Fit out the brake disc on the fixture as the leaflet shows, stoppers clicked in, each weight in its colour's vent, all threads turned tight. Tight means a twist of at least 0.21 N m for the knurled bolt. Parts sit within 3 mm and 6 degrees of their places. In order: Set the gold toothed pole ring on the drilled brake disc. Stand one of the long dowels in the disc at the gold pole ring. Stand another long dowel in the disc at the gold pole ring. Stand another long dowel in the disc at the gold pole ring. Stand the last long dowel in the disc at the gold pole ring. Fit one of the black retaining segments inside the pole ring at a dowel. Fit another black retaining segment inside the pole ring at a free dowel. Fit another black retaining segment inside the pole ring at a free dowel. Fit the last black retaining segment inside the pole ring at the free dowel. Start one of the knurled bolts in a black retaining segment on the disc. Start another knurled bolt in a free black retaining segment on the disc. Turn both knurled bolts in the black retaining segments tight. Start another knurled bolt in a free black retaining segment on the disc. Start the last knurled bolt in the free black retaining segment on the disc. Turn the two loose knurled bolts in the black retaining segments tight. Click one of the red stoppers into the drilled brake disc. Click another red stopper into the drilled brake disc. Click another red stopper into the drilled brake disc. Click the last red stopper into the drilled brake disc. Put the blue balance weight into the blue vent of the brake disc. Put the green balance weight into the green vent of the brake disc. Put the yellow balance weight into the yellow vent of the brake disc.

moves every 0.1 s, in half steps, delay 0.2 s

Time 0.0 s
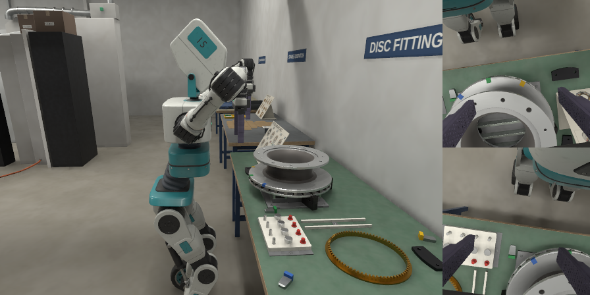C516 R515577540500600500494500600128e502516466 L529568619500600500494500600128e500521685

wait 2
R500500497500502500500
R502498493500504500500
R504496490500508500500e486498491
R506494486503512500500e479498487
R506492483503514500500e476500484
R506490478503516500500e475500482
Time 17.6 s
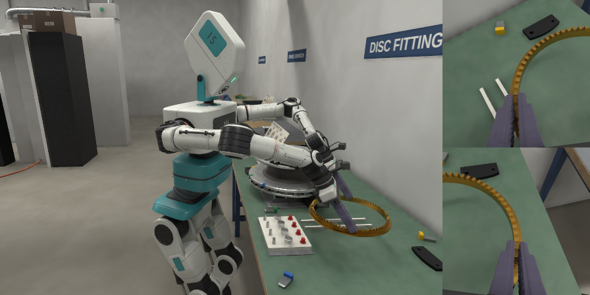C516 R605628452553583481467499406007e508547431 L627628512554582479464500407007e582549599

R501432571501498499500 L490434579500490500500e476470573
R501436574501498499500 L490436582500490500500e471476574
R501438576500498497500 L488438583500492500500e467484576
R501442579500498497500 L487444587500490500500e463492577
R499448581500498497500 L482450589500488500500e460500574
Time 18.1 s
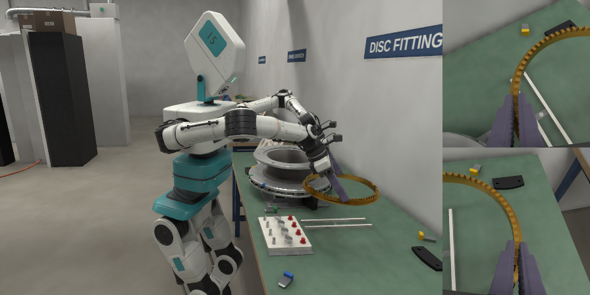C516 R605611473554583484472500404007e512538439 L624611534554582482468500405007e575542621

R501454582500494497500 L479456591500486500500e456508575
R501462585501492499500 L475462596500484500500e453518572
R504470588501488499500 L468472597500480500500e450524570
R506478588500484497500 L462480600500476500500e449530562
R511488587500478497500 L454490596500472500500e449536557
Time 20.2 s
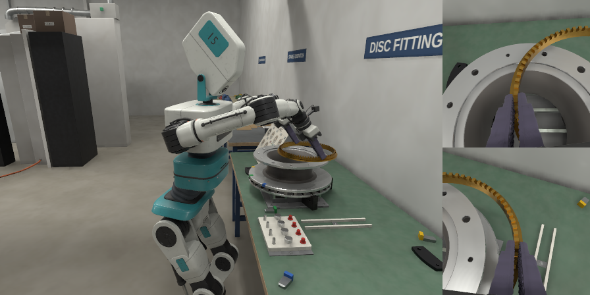C516 R608599545555582514524500403007e532536471 L594599607556582513521500402007e528555667

B496500540
L500496500 B497500524
R502496493 L500496497
R502496493 L500496497
hold
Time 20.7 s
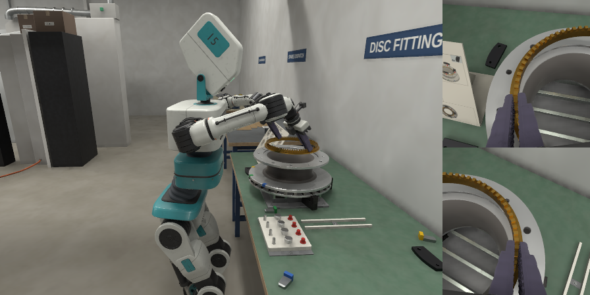C516 R602599572552582523541500409007e541536485 L577599630553582522539500408007e502555677

hold
hold
hold
hold
R499514501500500500500 L497514500500498500500
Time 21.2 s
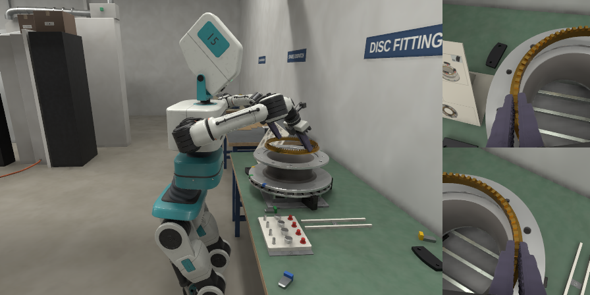C516 R603599571552582523541500409007e541536485 L577599629553582522538500408007e502555677

R499530501500498500500 L496530501
R500534503 L496534501500496500500
R500524500 L497526500
R497512500 L497512500
hold
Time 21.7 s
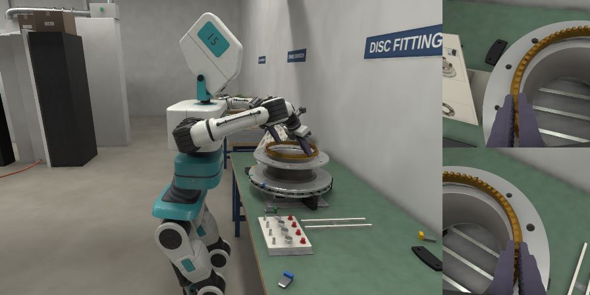C516 R603607571551582524543500410007e542540485 L577606629553582523539501408007e502557677

hold
R500496500501504499500
hold
hold
hold
hold
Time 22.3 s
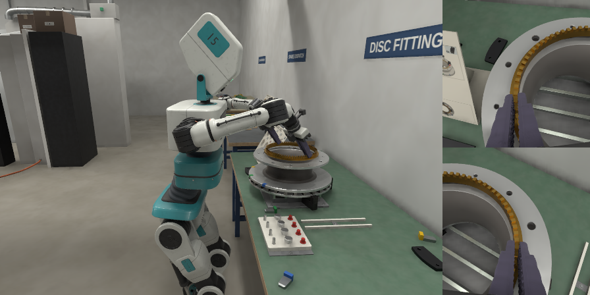C516 R603607571552582524543500410007e542540485 L577607629553582523539501408007e502557677

R499494499
R499494499501504499500 L496496498
hold
R499494499
L499496499
hold
R499500499 L496502498
R496510498 L494512497
R494516497 L494516497
R496512498503504500500 L496512498
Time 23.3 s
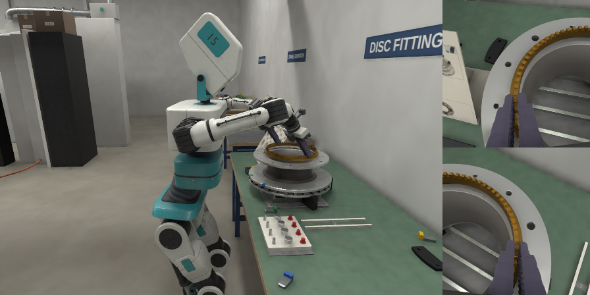C516 R603607571552582524542499409007e542540485 L577607629553582523539500408007e502557677

R497508500 L497510500
R500508500 L497510500
R500506500 L499506499
R499500499
R499500499
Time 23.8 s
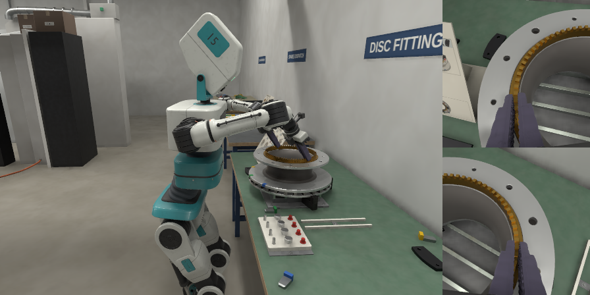C516 R602612571552582524542500409007e543542485 L576612629553582523539501408007e502558677

hold
hold
R500502500499500501523 L499504499499500501523
hold
hold
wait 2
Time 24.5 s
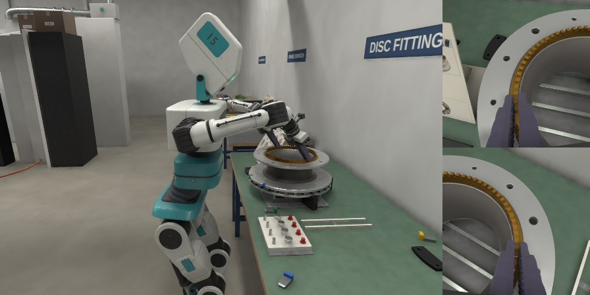C516 R602612571552582524543499410007e543542485 L576612629553582523539501408015e502558677

hold
R499488499 L499486499
R500464497 L499462496
R495448474498494504500 L492448472498500504500
R486446436494486511500 L479452432494500511500
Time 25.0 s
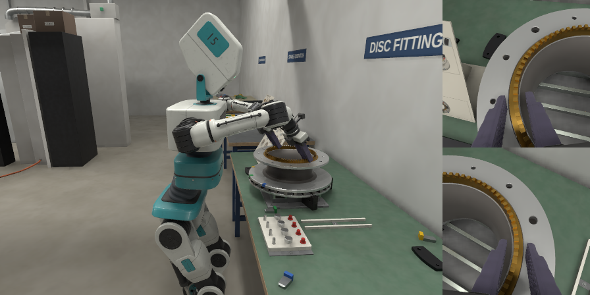C516 R602610571552582524542500409030e542541485 L576610628552582523539500408030e502557677

R477454406493482515500 L470462399494500517500e586422454
R471464392491480517500 L465470387494500517500e591412436
R469470386490480518500 L463478383494500517500e588420424
R466476386488480517500 L462488382492500518500e581430414
R465484385490480515500 L462496379491500517500
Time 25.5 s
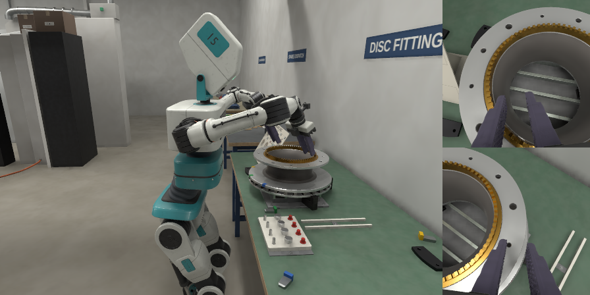C516 R597597549539589525555500416030e538536462 L569599605543588519539500408030e524537663

R463486383490482515500 L463502377493500515500
R460488383488484514500 L463514377493500515500
R458490383487484512500 L465524379493500515500e556478394
R456494382487482512500e452500435 L466534383491500514500e548488394
R455496383487482512500 L467542385493500513500e545504394
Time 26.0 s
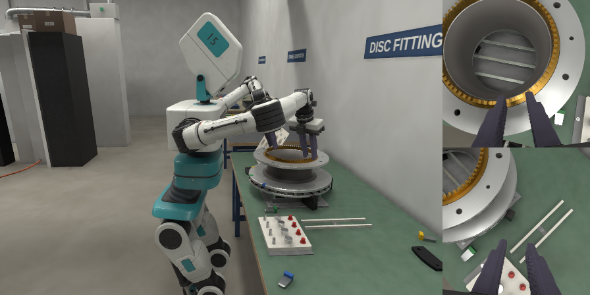C516 R587592517523595521568500427030e527537439 L559599572529595513539501408030e543526634

R452498383484480515500 L469550386491500514500e541518395
R449500383483478517500 L470558390491500514500e533530402
R450502387481478515500 L471568397491500514500e529542409
R450506393480476514500 L474578403491502514500e525552416
R457506411483478511500 L478588413491500514500e520560426
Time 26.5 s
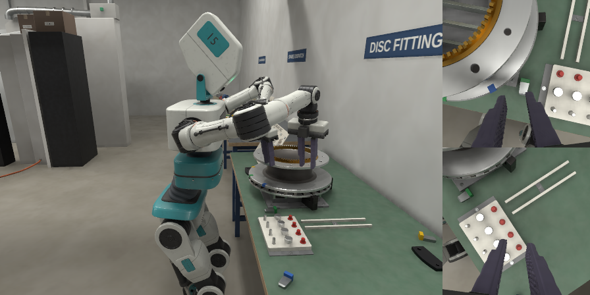C516 R574591484509599512581500441030e513538424 L550613541516598508540501408030e553531605

R469506436486484508500 L482600423493500513500e517570437
R483504461490492507500 L486606439493500513500e513572449
R492502486 L488606456493500510500
R497500497 L495592472493500507500
L499568484
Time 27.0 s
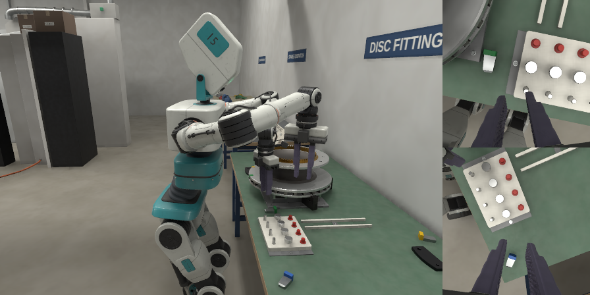C516 R565592467501600501589500454030e508540420 L544636521504600504539502408030e556546589

L499540493497500503500
L500516497
L503504500
hold
hold
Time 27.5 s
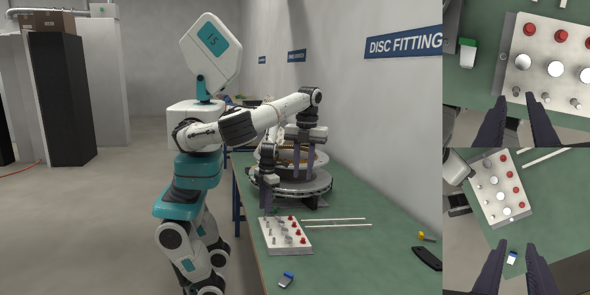C516 R565592466500600500589500454030e508539420 L543651517500600501540501408030e557557585

hold
hold
R500502500
hold
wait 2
L500522500
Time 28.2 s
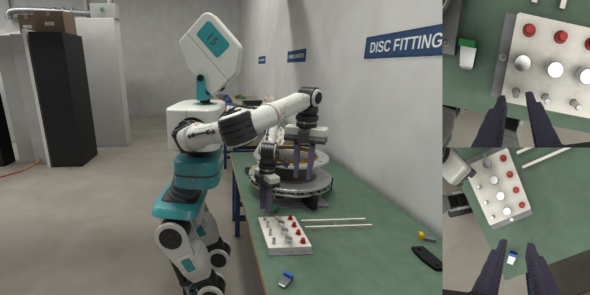C516 R565593466500600500589500454030e508540420 L543651517500600500539500408030e557557586

L501544501
L500548500
L500540500e497518489
L500524500
hold
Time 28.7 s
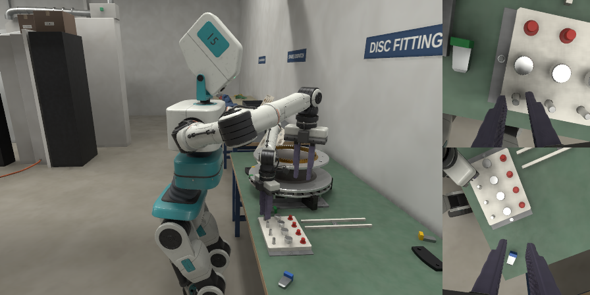C516 R565593466500600500589500454030e508540420 L543660517499600500540501408030e557561584

hold
L500500500499500499470
hold
hold
hold
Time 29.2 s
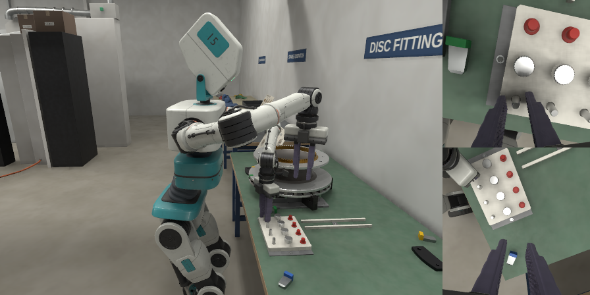C516 R565593466500600500589500454030e508540420 L543662517500600500539500408030e557562584

hold
hold
hold
hold
L500478500
L500452503
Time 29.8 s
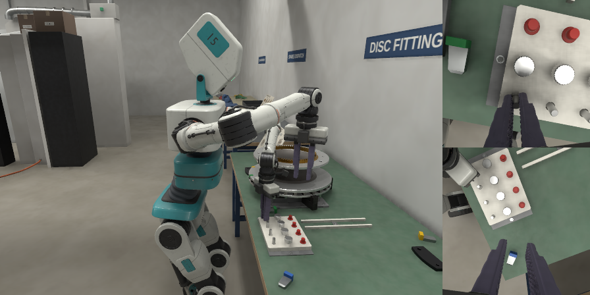C516 R565593466500600500589500454030e508540420 L543662517500600500539500408010e557562584

L501430510
L502418520501498501500
L503410535501494501500e500438544
L506404550501492501500
L508402558501492501500
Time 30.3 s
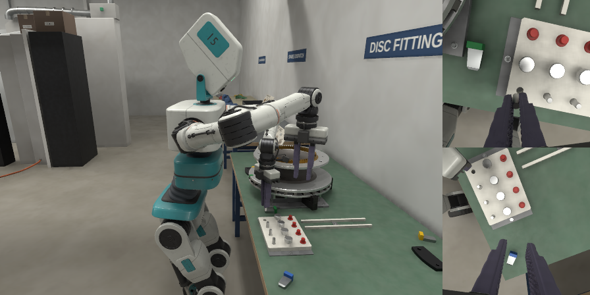C516 R565593466500600500589500454030e508540420 L544645520500600500541500409010e558554589

R501500501 L511404561501492501500
L514406564501492501500
L515410568503492500500e478452576
L519416573503492500500e473456579
L524420577501492501500
